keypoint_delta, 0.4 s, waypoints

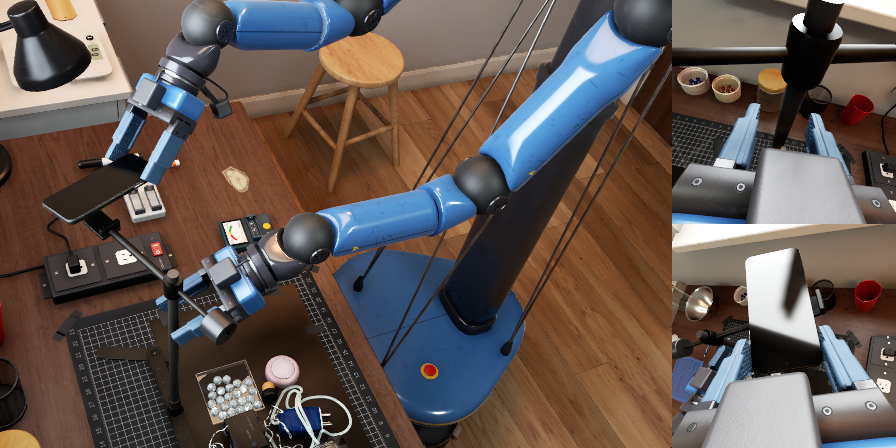R -162 787 765, -37 64 -67, -72 26 65, 72. L -84 929 606, -80 41 -44, -48 0 88, 50. Camera 1975, 12 75 66, 99 -16 0

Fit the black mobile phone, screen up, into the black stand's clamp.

R487500486493502505507497492 L494500496500499501499499500
